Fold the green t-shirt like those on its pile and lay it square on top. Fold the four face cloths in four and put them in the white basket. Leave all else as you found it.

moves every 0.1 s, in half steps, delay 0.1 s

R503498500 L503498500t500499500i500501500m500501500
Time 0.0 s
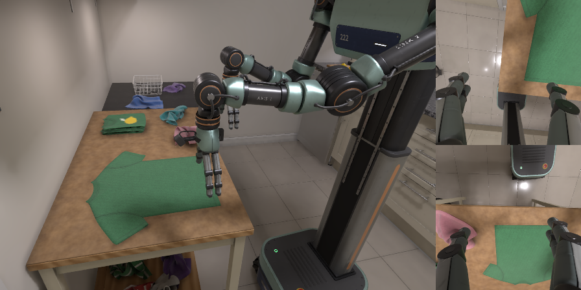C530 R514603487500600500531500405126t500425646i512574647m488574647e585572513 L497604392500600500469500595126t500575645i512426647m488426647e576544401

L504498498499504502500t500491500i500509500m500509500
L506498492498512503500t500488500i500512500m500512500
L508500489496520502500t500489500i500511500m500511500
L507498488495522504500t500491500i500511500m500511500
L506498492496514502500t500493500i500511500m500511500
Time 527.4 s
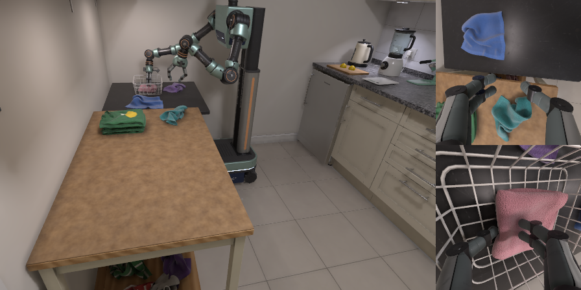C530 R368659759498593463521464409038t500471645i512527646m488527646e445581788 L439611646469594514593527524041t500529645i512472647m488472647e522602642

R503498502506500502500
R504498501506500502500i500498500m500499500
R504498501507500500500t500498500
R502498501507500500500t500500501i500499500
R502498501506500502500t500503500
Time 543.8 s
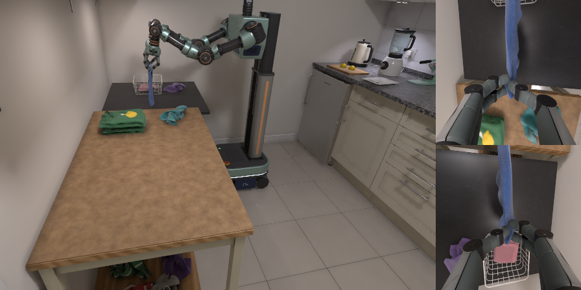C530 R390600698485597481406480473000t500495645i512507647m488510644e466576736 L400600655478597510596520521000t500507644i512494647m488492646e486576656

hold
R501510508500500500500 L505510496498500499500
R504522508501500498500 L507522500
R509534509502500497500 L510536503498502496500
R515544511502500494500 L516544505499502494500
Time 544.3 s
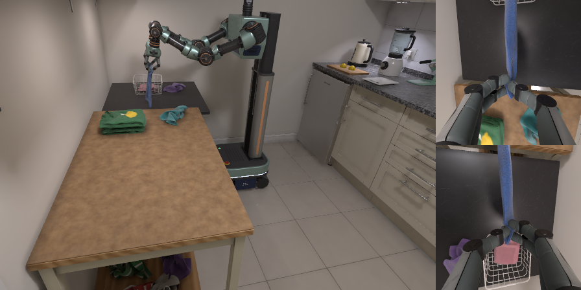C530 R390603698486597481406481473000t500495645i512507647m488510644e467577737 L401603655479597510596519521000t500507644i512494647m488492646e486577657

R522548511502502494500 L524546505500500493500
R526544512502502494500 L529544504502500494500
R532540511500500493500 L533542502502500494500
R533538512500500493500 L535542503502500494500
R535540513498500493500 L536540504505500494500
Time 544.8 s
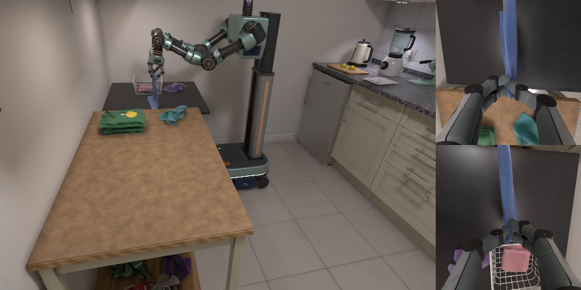C530 R397615700492598482404487473000t500495645i512507647m488510644e471584738 L407615657484598512597513520000t500507644i512494647m488492646e490584659

R535538513496500492500 L538538506506500495500
R537538514493500492500 L539538504511500495500
R537536514491498491500 L539538504512502497500
R539536514488498489500 L542536503515502496500
R539534514487500491500 L542534506515500496500
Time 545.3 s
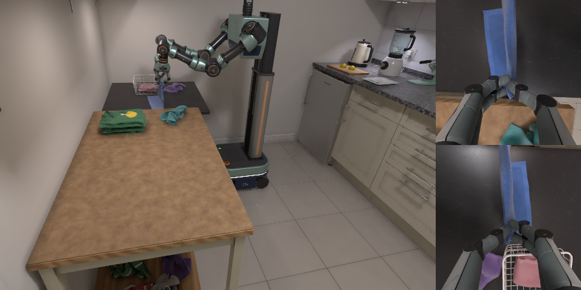C530 R406625703500597475404493473000t500495645i512507647m488510644e477594741 L417625659488597521598508520000t500507644i512494647m488492646e497594659

R539534514489500492500 L542534506514500498500
R539532514489500492500 L542534506512500497500
R542530513489500492500 L542532506512500497500
R544532515490500493500 L544532507511500498500
R542528513492500494500 L545528506511500498500
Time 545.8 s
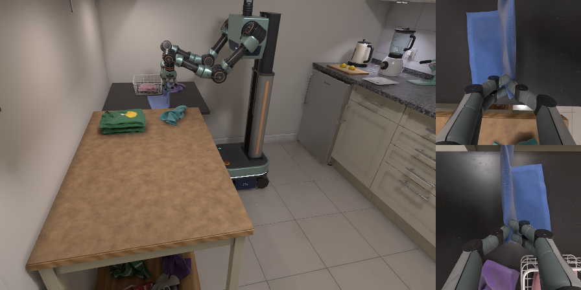C530 R417633706507593465404497473000t500495645i512507647m488510644e485603747 L428634662490594534598503521000t500507644i512495647m488492646e507603657

R542528513492498494500 L547528507510500497500
R536522512495498494500 L537522507508500499500
R526516509496500495500 L526516504506500499500
R514508505 L516510502
R505502504
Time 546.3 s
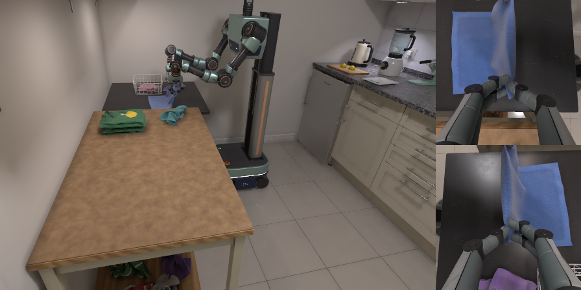C530 R426639708511591460404500473000t500495645i512507647m488510644e492610751 L437639664491591540598500521000t500507644i512495647m488492646e516610657

hold
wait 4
B503498502
B513493510
R500502503 B526486519
B534482524
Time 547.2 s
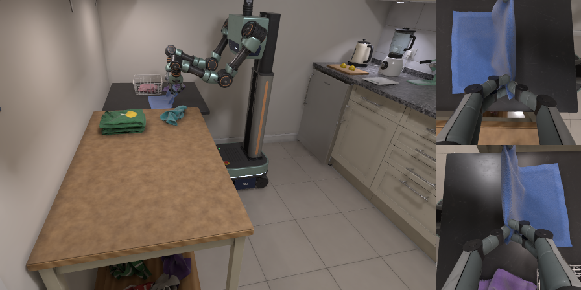C530 R425639707511591460404500472000t500495645i512507647m488510644e490610751 L436639663490591540598501522000t500507644i512495647m488492646e514610657

B532483522
B519490513
hold
hold
hold
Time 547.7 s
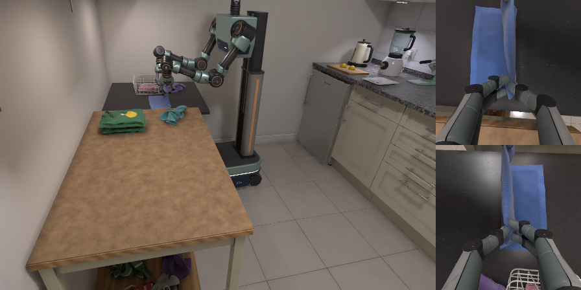C530 R409640702515591461406501466000t500495645i512507647m488510644e474610750 L423640659489591540596499528000t500507644i512495647m488492646e504610658

hold
L491506499501500498500
hold
hold
hold
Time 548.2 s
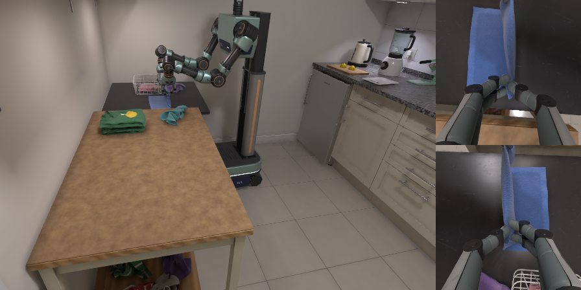C530 R411640702514591461406500466000t500495645i512507647m488510644e475610750 L425640659489591540596500527000t500507644i512495647m488492646e505610657

hold
hold
R500500500 L500500500
L500498500
R502498501
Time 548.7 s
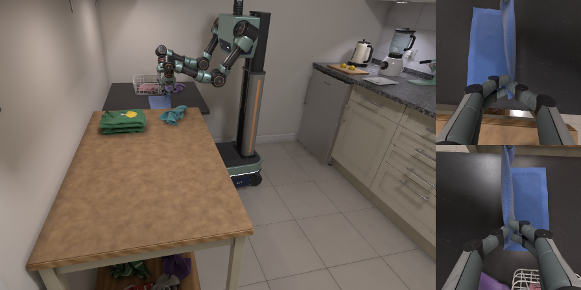C530 R411639702514591461406500466000t500495645i512507647m488510644e475610750 L425640659489591540596500527000t500507644i512495647m488492646e505610657

hold
hold
hold
R496502499504500501500 L496502499497500498500
R488504496507500500500 L487504498492500497500
R479506492512500501500 L478506496489500495500t500479488i500520490m500517491
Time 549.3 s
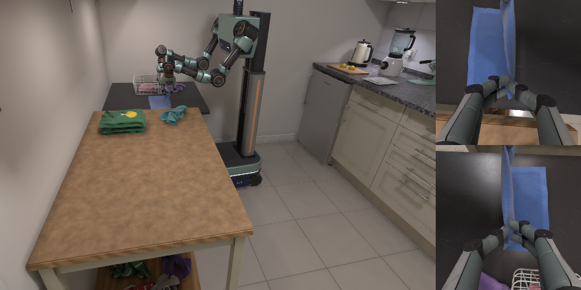C530 R411640702514591462406500466000t500495645i512507647m488510644e475610749 L425640659489591539596499528000t500507644i512495647m488492646e504610658

R474510488515500503500 L471510496486500492500t500480488i500519490
R472514487516500505500 L469512495486502492500t500483491i500516492m500513493
R474516488518500503500 L472514494485502494500t500489495i500511495m500509496
R475518490513500502500 L475516494486500495500t500490495i500510495m500508496
R477518491511500505500 L475518494488500496500m500509496
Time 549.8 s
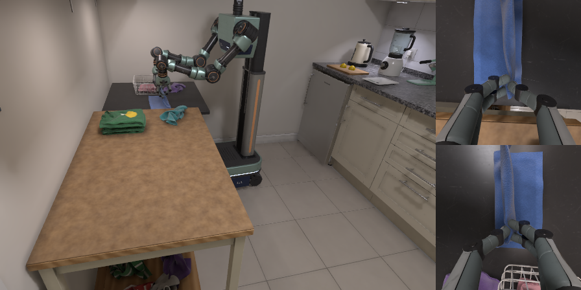C530 R404644699513596475406504466000t500495645i512507647m488510644e469604743 L417643657496596528596496527000t500507644i512495647m488491646e496603659

R478520493511500505500 L478520493490500497500
R478522493509500504500 L479522495488500499500
R479522492509500504500 L479524495488500499500
R480522493508500503500 L478522493491500499500t500488495i500512495m500510496
R479524495504500505500 L480524493494500501500t500486493i500514493m500512494
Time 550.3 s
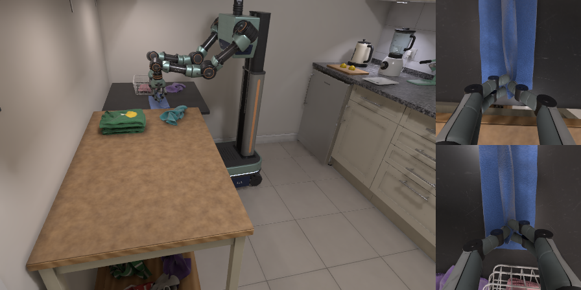C530 R397650696509598485406504466000t500495645i512507647m488510644e464598739 L410650655499598518596496527000t500507644i512494647m488491646e489597659

R479524495501500506500 L481524491496500505500t500483491i500516492m500514493
R482524494501500506500 L483524493496500505500t500481489i500518491m500516492
R484524495 L483524493t500479488i500520490m500518491
R487520498500500503500 L486520495498500503500t500476485i500522488m500520489
R490514500500500503500 L492514497
